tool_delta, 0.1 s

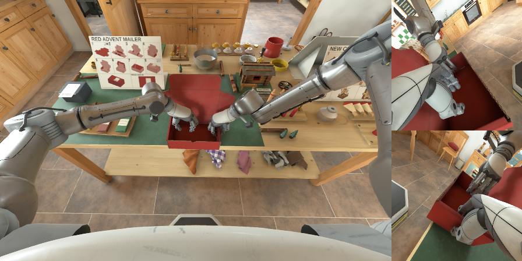R 112 630 431, 3 100 0, -100 3 5, 4, tips 17 40 133, 25 60 134, 6 60 133, -11 61 130. L -51 595 434, 1 100 0, -100 1 -3, 38, tips 15 -26 134, 25 -78 135, 7 -80 135, -11 -82 131. Base. Head 0 54. Camera 1428, 0 82 58, 100 0 0

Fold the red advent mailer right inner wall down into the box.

R482498503500500500496t492530485i498489496m500494498r500497499 L499499462500500500507t499505501i500497501m500499501r500500500 B500500500
